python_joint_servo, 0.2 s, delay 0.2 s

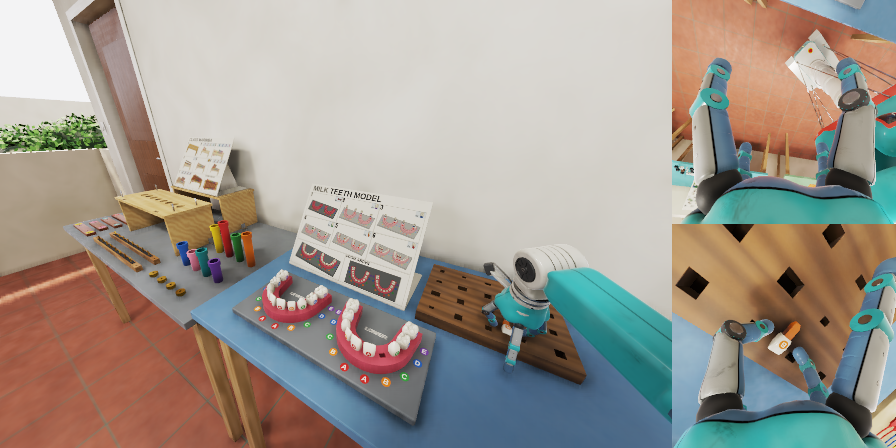R joints -6 10 29 98 1 -81 122, 300 -560 842, 17 -30 -94, -87 -50 0, 35, tips 0 -24 123, 96 0 109, 0 24 123, -96 0 109. L joints 101 39 -52 94 -71 113 -7, 391 90 1364, 0 0 -100, 0 -100 0, 126, tips 0 73 123, 73 0 123, 0 -73 123, -73 0 123. Torso joints 619. Base. Head -29 23. Camera 157 -44 1250, 81 -44 -39, -48 -88 0
right.servo_j([-0.101, 0.181, 0.504, 1.708, 0.023, -1.408, 2.124])
right.gripper.move(0.035)
right.move_thumb(0.000, -0.024, 0.123)
right.move_index(0.096, 0.000, 0.109)
right.move_middle(0.000, 0.024, 0.123)
right.move_ring(-0.096, 0.000, 0.109)
left.servo_j([1.757, 0.686, -0.916, 1.638, -1.238, 1.971, -0.130])
left.gripper.move(0.126)
left.move_thumb(0.000, 0.073, 0.123)
left.move_index(0.073, 0.000, 0.123)
left.move_middle(0.000, -0.073, 0.123)
left.move_ring(-0.073, 0.000, 0.123)
torso.move(0.619)
base.move(0.000, 0.000, 0.000)
head.move(-0.498, 0.401)

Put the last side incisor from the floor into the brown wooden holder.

right.servo_j([-0.126, 0.155, 0.490, 1.736, -0.016, -1.361, 2.142])
right.move_thumb(0.000, -0.025, 0.124)
